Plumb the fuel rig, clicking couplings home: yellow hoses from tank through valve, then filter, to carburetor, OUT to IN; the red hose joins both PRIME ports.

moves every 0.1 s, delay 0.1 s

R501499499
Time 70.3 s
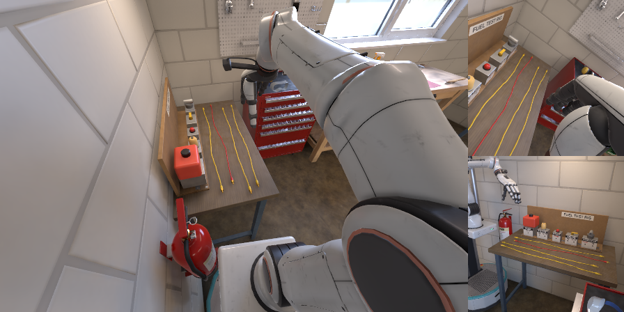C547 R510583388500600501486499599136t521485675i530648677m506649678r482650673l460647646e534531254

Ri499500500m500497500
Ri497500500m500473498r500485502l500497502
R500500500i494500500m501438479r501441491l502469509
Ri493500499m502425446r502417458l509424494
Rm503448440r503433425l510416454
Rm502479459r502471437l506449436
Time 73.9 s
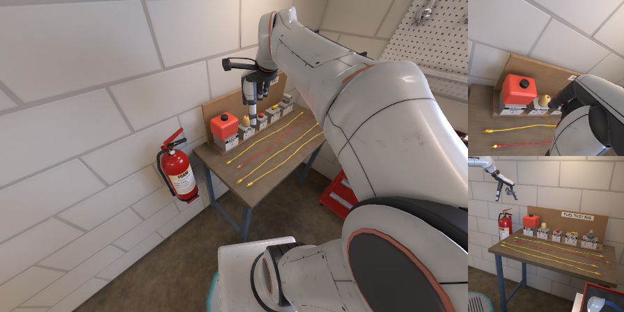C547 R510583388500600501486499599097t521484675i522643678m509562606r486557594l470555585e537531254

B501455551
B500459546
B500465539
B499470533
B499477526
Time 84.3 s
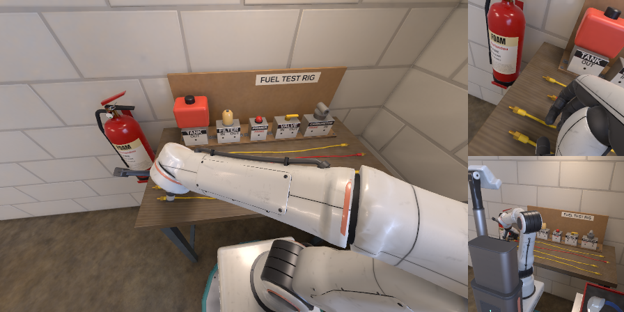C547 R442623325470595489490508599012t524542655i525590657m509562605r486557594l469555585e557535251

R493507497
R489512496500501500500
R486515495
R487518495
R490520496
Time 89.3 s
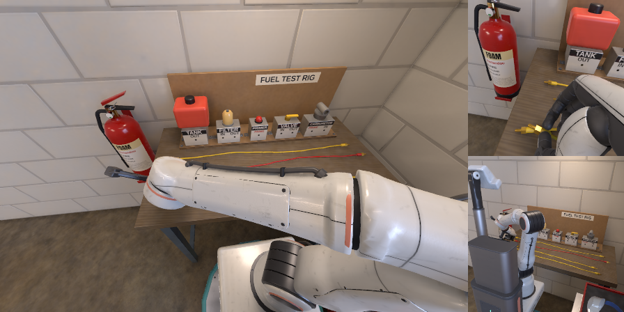C547 R435618323452587496508508599000t524552655i526578657m509562601r486558590l470556581e559535254

R517451522501523505500
R523461531500523503500t501508496i502492495m500500499
R528474540499523502500
R532487545499523500500t501509496i501491495m500500499r500501499l501500499
R535496547498523499500
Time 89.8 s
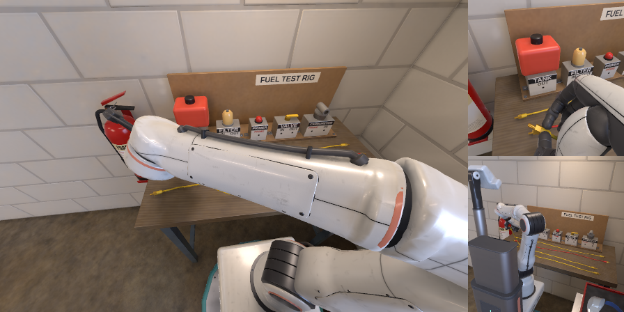C547 R445598337447583516543510590000t525552655i527578657m509562599r486558589l469556580e561537252

R538498545498523499500t501511495i501490494m500500499r500501499
R543498540498524499500
R547499536498524500500t502512495i502489494m500500499r500500499l500500499
R549503532498524500500
R548511529498524500500t502513494i503487493m500500499r499500499
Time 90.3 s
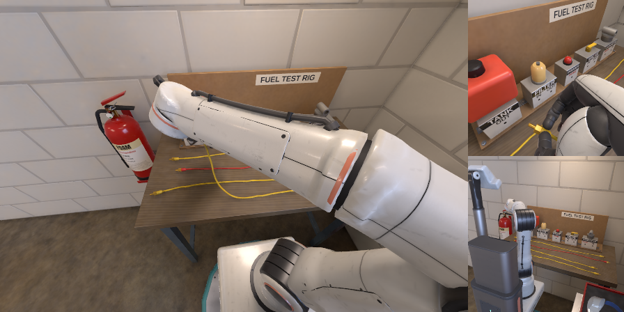C547 R469596362458585533578516560000t524552655i526578657m509562598r486558587l470557579e551534250

R538526527497524500500
R526541526497524500500t502514493i502486492m500501499r500501499
R515552525497523500500
R508552522497520500500t502515492i502485491m500500499r500501499l501501499
R504542515497512500500
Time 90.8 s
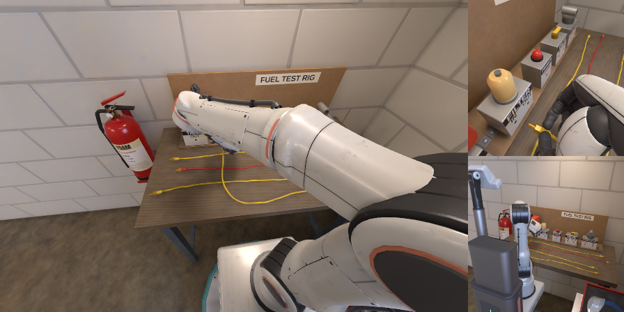C547 R484615377472586542595520522000t525552655i526578657m509563597r486559586l469557578e537531259

R502526509t502516492i502484491m500500499r500500499
R501511503
R501503500500500500500t503517491i499483490m500500499r500500499l500500499
Rt503518490i498483489m500500498r499500498
Rt505518491m500501497r499501497l500501498
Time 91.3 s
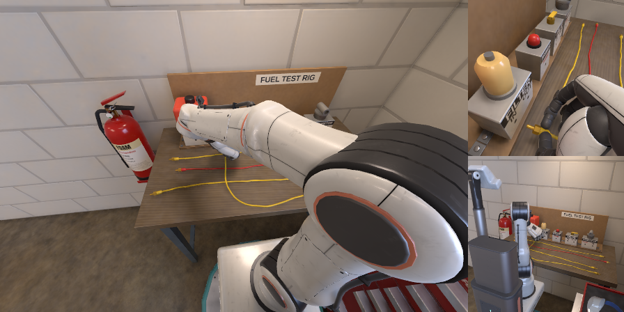C547 R485625380475587542597521515000t523552655i526578658m509562595r486559585l469558577e530531268

Rt503515492i503486491m500501496r500501496l500501497
Rm500501496l500501497
Rt503515492r500501497
Rl500501499
R501499499
hold
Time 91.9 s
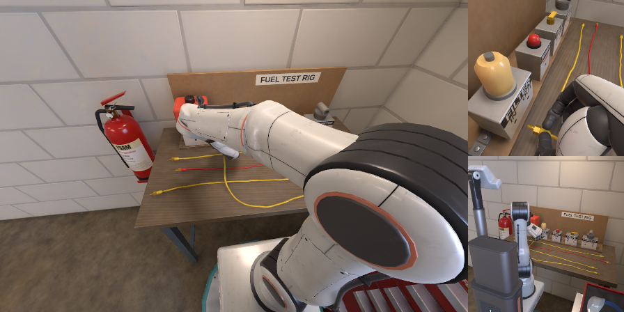C547 R485625380475587542597521515000t524551656i526578658m509564590r486560580l468560573e530531268

hold
hold
R500497504496500500500
R499496508493501499500
R499496510491501499500t503517491i503485490m500500499r500501499l501500499
R499497510491501499500t504520489i504482488
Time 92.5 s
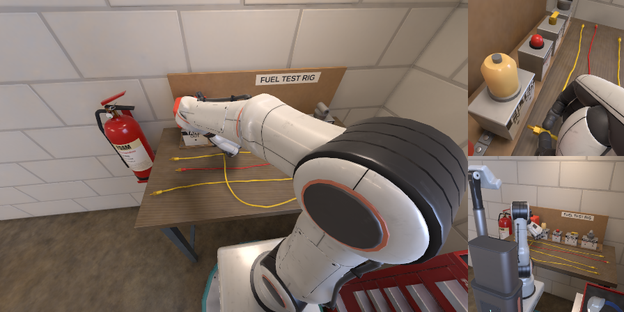C547 R484624382476590536597521513000t524552656i526578658m509564590r486561580l468560573e528531270

R499497510492501500500
R500498508495500500500
R501499506498500500500t505523487i505479486
R501499504t504522487
R501500502t504518490i504483489m500501498r499501498l500500499
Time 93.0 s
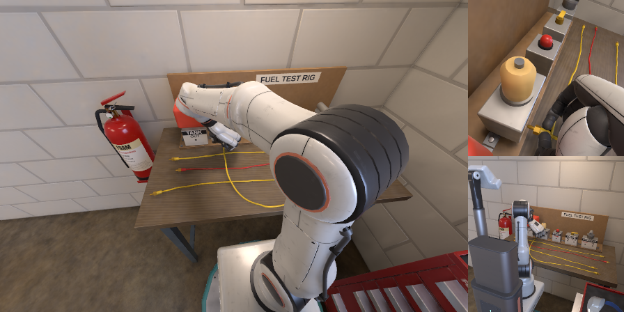C547 R484624386477594527597521510000t524552656i526578658m509564589r486561579l469560572e523532278

R501501501t503515492i503486491r499501499
R501501501m500500499
R501501501m500500501l501500501
R501500503
R501499504t504517491i503485491m500500501r500500501
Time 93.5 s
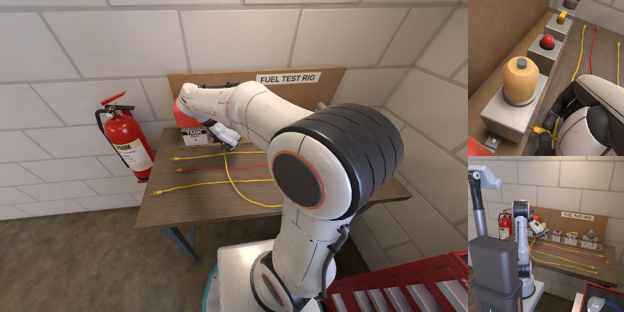C547 R484624387477594527597521510000t524551655i526578658m509564588r485562578l468560571e523532279

R500498504t504520489i504482489
Rt504523487i504480487
Rt505525485i505477484
Rt506528483i506475482
Rt506530481i506472480
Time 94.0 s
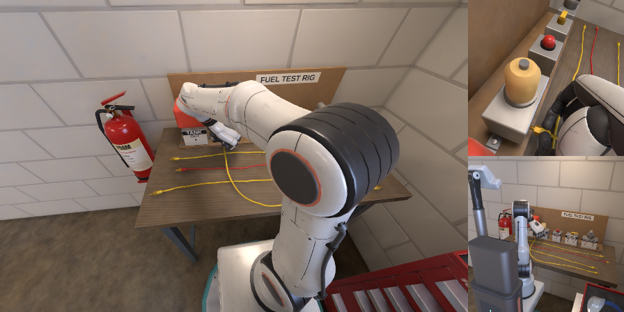C547 R484624388477594527597521509000t524552655i527578658m509564589r486562579l469560572e522532280

hold
R500499504501501500500
R499500507501503500500
R499500509501503500500
R499499510500503500500
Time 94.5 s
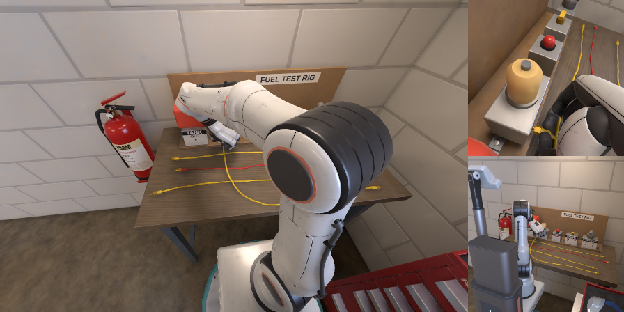C547 R483625389478593528598521507000t524552655i526578658m509564589r486562579l469560572e522533281

R498498512t505530482
R498498513500501500500
hold
hold
R499499507
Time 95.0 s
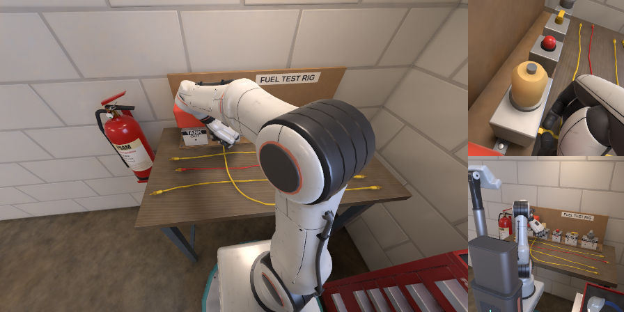C547 R483624391479594529598521504000t521553655i526579658m509564589r486562579l469560572e520533284

hold
R499499505
R500499501
R501499497500500500500
R501499497
hold
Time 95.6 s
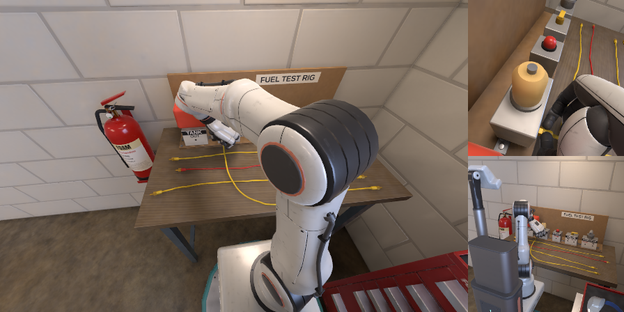C547 R483624391479593529598521504000t521552655i526578658m509564589r486562579l469560572e520533283

hold
Rt505522488i505479486
R501499499t501507497i501493496
Rt500499500i500501500
R501498500t500498500
R501497499t500498500i500502500
R501494498500499500500t500497500i500503500
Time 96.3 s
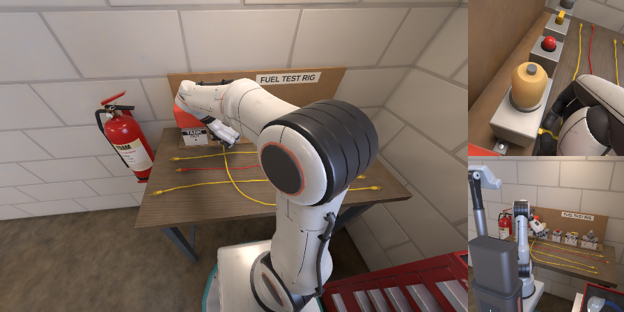C547 R483624391479593529598521504000t521551655i526579659m509564589r486562579l469560572e520533283

R500490493500497500500t501494500i499508500m500499503r500499502l500499502
R498486488501493500500t502490500i499511499m500498509r500497505l501498505
R494480481501485500500t502494499i499508498m500497511r500497509l501497508
R491476476501477499500m499499510r500499506l501499504
R486477473502474499500t501501500m499500507r500500505l501497505
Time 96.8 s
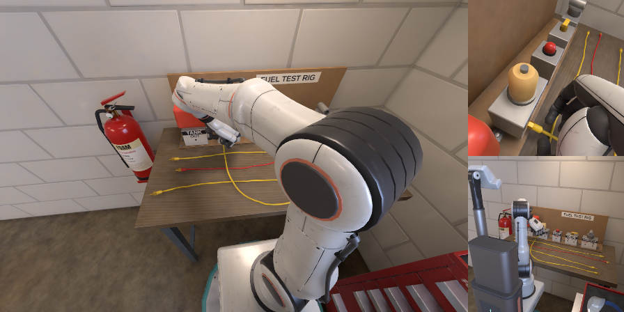C547 R481617384475593526596520520013t523542655i525591657m509561599r486558587l469557579e524532276

R482482472502474499500m500500503r500500503l501498504
R478488471501474499500i500499500m500500503r500500503
R477492472501475500500r500500503l501500502
R476495473501475500500r500499502l501501502
R475497473501474500500r500499502
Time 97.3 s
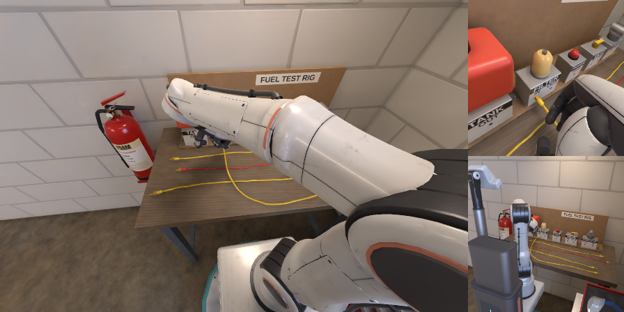C547 R470610369467593514575517564012t524543655i525591657m509561605r486558592l470555584e537531260

R474499473501474500500
R473501474501474500500
R473502474501474500500
R472503474501474501500
R472504474501474501500
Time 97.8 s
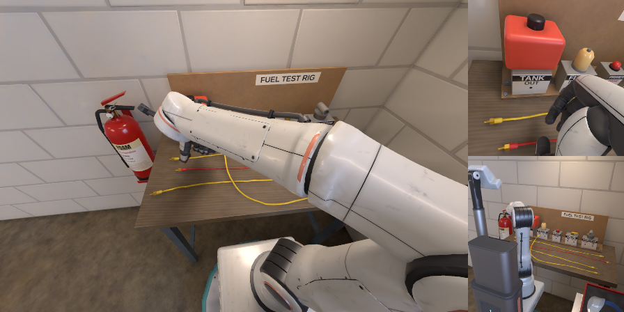C547 R456610355466594502540513591012t524543655i525591657m509561605r486557593l470556585e546532253

R473505475501474500500
R473508475501474500500
R472511476501474501500
R474515477501474501500
R478519480501476501500
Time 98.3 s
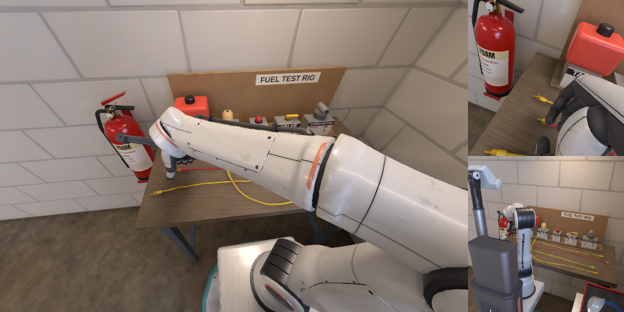C547 R439615338471595487487509599012t524543655i525591657m509561605r486557593l470556585e548533253

R485520486500485501500
R492519493
R498511497
hold
hold
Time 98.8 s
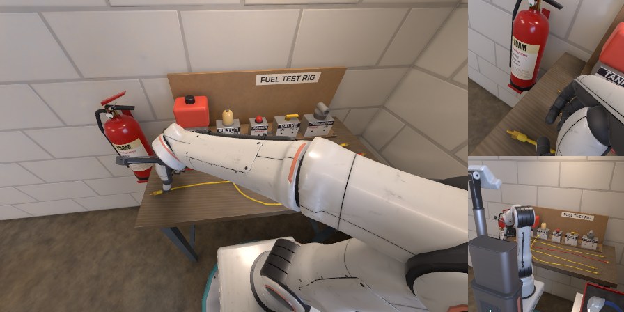C547 R434623333473595483469509595012t524543655i525591657m509561605r486557593l470556585e546532255

hold
R495504497
R490510494
R487515492
R486517491
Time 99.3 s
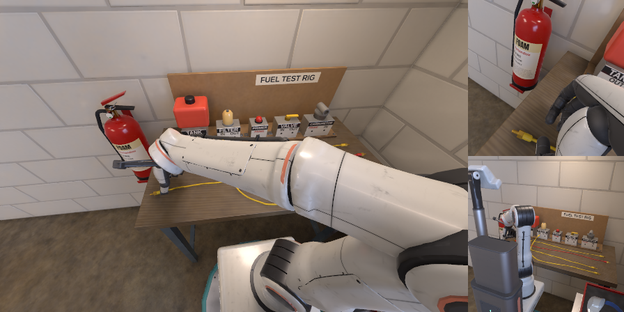C547 R431626331473595483470509595012t524543655i525591657m509561605r486557593l470556585e545532257

R488520492
R491521494500501501500
R495516497
R498508499
hold
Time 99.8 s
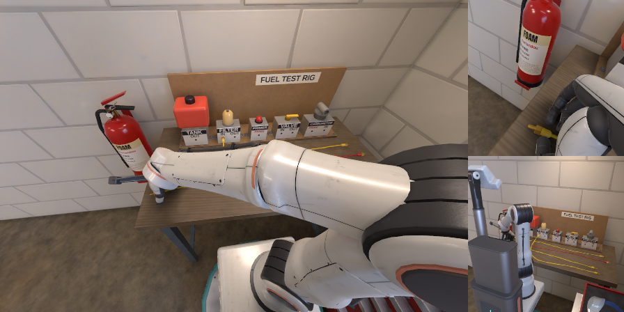C547 R425636328473595483470509595012t524543655i525591657m509561605r486557593l470556585e539531261

hold
R502500499t500502500i500497500
R503500499t500505500i500495500
R503500499500500499500
Ri500495500
Rt500502499i500495500
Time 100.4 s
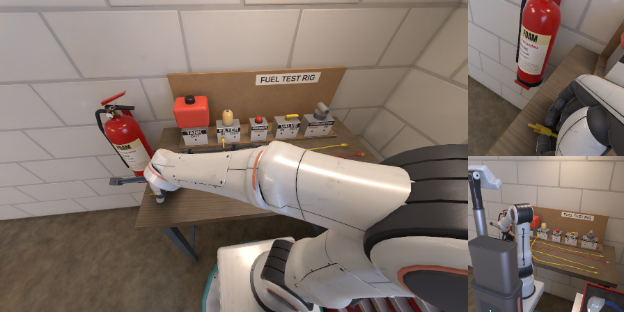C547 R426636327473595483470509595006t524547655i525587657m509561605r486557593l470556585e539531261

Rt500502500i500495500
Rt500503500i500495500
Rt500503500i501495500
Rt500504500i501495500
Rt500500499i500499499
